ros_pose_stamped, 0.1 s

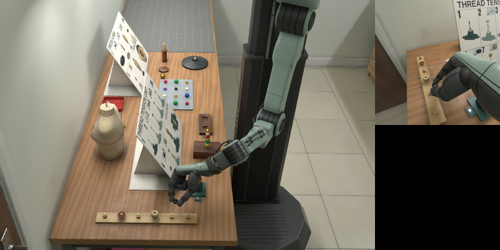R 481 -421 78, 48 -39 -79, -63 -78 0, 4, tips 20 38 149, 22 71 150, 8 52 78, -13 50 69. Base. Camera 1485 -431 1163, -79 3 -61, 3 100 2
pose: {position: {x: 0.4814, y: -0.4213, z: 0.0782}, orientation: {x: 0.891, y: -0.314, z: 0.309, w: 0.109}}
gripper: {position: 0.0043}
thumb: {thumb_x: 0.0198, thumb_y: 0.0383, thumb_z: 0.1487}
index: {index_x: 0.0216, index_y: 0.0710, index_z: 0.1502}
middle: {middle_x: 0.0084, middle_y: 0.0524, middle_z: 0.0778}
ring: {ring_x: -0.0134, ring_y: 0.0502, ring_z: 0.0691}
base: {forward: 0.0000, left: 0.0000, turn_left: 0.000}

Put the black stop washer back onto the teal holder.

pose: {position: {x: 0.4544, y: -0.4014, z: 0.1080}, orientation: {x: 0.879, y: -0.347, z: 0.304, w: 0.120}}
gripper: {position: 0.0000}
thumb: {thumb_x: 0.0208, thumb_y: 0.0489, thumb_z: 0.1459}
index: {index_x: 0.0233, index_y: 0.0608, index_z: 0.1470}
middle: {middle_x: 0.0083, middle_y: 0.0528, middle_z: 0.0766}
ring: {ring_x: -0.0134, ring_y: 0.0505, ring_z: 0.0682}
base: {forward: -0.0001, left: 0.0000, turn_left: 0.000}
